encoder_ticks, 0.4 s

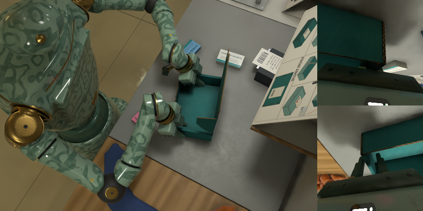R joints 71 22 -66 111 86 -130 119, 530 -71 55, 42 -1 -91, 1 100 -1, 34. L joints 64 35 -62 113 69 -111 99, 560 151 21, 50 1 -87, -1 100 1, 9. Torso joints 217. Base. Camera 636 -414 1161, -18 35 -92, 97 23 -10
2857,2299,1294,3314,3030,571,3400,34,2771,2444,1338,3332,2835,785,3179,9,217,0,0,2048

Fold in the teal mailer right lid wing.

2814,2290,1299,3260,2925,655,3303,34,2762,2443,1332,3330,2806,799,3174,0,216,0,0,2048
